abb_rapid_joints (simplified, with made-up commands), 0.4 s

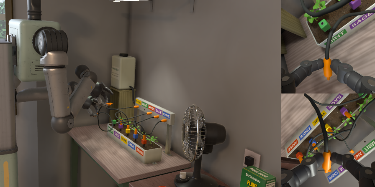R joints 1 5 -33 134 -58 -105 37, 421 -26 290, 62 6 -78, 48 76 43, 7, tips 0 -15 144, 23 78 145, 0 10 144, -23 78 145. L joints -24 1 -19 126 34 -56 27, 457 181 171, 67 3 -74, -49 -74 -47, 7, tips 0 12 143, 23 -87 141, 0 -13 144, -23 -78 145. Torso joints 918. Base. Camera -318 -1597 751, 51 83 -22, 86 -51 5
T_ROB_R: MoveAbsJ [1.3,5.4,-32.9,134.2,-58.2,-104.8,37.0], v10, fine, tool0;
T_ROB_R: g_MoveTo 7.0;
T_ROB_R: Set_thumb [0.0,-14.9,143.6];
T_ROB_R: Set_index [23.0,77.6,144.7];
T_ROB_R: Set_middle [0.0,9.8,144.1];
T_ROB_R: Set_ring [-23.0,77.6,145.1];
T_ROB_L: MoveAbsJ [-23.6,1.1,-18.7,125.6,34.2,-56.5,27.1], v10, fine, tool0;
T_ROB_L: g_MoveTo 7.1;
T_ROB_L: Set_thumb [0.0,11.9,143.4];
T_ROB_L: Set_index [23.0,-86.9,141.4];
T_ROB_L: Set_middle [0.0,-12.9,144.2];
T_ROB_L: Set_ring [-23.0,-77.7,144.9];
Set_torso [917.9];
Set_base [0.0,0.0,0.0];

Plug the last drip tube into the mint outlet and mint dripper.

T_ROB_R: MoveAbsJ [15.0,6.4,-32.4,122.9,-62.4,-89.1,32.6], v300, fine, tool0;
T_ROB_R: g_MoveTo 0.0;
T_ROB_R: Set_thumb [0.0,13.5,127.9];
T_ROB_R: Set_index [23.0,78.0,144.6];
T_ROB_R: Set_middle [0.0,-27.7,117.1];
T_ROB_R: Set_ring [-23.0,78.0,144.9];
T_ROB_L: MoveAbsJ [-26.6,-0.4,-16.2,124.3,22.9,-42.6,43.1], v80, fine, tool0;
T_ROB_L: g_MoveTo 0.0;
T_ROB_L: Set_thumb [0.0,-15.1,127.0];
T_ROB_L: Set_index [23.0,-89.4,139.9];
T_ROB_L: Set_middle [0.0,25.5,118.6];
T_ROB_L: Set_ring [-23.0,-77.3,145.0];
Set_base [-0.1,0.0,0.0];
